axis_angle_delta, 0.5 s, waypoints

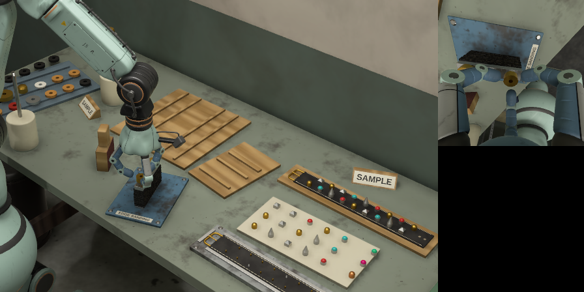R 191 -288 87, -1 1 -100, -100 2 1, 35, tips 0 -25 132, 22 13 132, -22 13 132. Base. Camera -756 -1235 1133, 65 49 -58, 62 -78 2

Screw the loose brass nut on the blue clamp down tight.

position: 0.1 0.0 -0.2; rotation: 0.00 -0.01 1.00 64.0; gripper: 3.7; thumb: 0.0 -0.1 0.0; index: 0.1 0.0 0.0; middle: -0.1 0.1 0.0
base: 0.0 0.0 0.0
